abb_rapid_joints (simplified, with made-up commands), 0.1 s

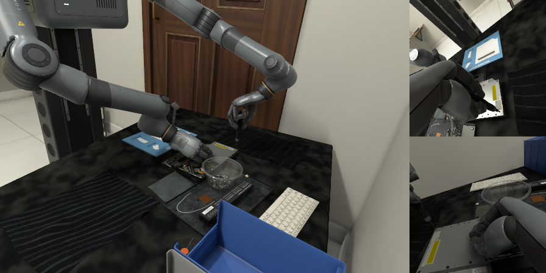R joints 36 12 -81 74 151 44 -26, 473 162 533, 25 74 -63, 95 -32 1, 0, tips 17 38 122, 24 50 125, 6 44 71, -13 40 63. L joints 47 40 -52 56 94 -102 -137, 525 279 621, -1 -8 -100, 91 41 -4, 7, tips 16 -34 123, 24 -57 124, 6 -59 124, -14 -43 56. Torso joints 526. Base. Camera 883 -468 960, -50 74 -44, 81 59 7
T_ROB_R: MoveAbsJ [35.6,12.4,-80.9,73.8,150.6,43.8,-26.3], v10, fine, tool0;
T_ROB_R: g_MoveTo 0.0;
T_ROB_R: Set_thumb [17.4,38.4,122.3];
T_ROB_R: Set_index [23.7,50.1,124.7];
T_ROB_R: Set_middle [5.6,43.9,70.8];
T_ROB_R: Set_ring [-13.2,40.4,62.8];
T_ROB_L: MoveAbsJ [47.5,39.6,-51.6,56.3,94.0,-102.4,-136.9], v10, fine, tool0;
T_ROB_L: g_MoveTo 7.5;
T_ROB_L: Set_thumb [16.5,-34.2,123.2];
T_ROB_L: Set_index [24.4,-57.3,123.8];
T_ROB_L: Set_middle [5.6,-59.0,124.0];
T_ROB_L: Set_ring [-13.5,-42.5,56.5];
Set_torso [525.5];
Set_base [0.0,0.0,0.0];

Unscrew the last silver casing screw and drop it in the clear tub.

T_ROB_R: MoveAbsJ [35.5,12.2,-81.0,73.3,150.5,43.7,-26.3], v30, fine, tool0;
T_ROB_R: Set_thumb [15.8,39.4,122.1];
T_ROB_R: Set_index [23.7,52.4,124.5];
T_ROB_R: Set_middle [5.6,43.9,71.5];
T_ROB_R: Set_ring [-13.2,40.4,63.1];
T_ROB_L: MoveAbsJ [46.9,39.9,-50.8,56.5,94.5,-101.6,-135.1], v40, fine, tool0;
T_ROB_L: g_MoveTo 0.0;
T_ROB_L: Set_thumb [21.9,-69.2,106.2];
T_ROB_L: Set_index [23.5,-38.8,115.5];
T_ROB_L: Set_middle [5.6,-39.0,112.2];
T_ROB_L: Set_ring [-13.4,-42.4,56.6];
Set_base [0.0,0.2,0.0];
